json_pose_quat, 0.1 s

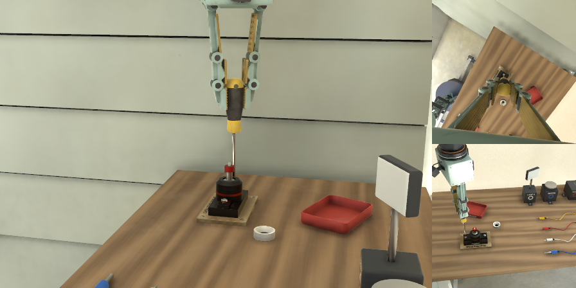R 777 -425 1061, 0 0 -100, 38 -93 0, 30. Camera -237 -620 1234, 94 21 -25, 22 -98 0
{"arm": {"position": [0.777, -0.425, 1.061], "rotation": [0.000, -0.981, -0.193, -0.001], "gripper": 0.030}}

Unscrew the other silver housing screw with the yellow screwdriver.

{"arm": {"position": [0.778, -0.427, 1.061], "rotation": [0.000, -1.000, -0.019, -0.001], "gripper": 0.021}}
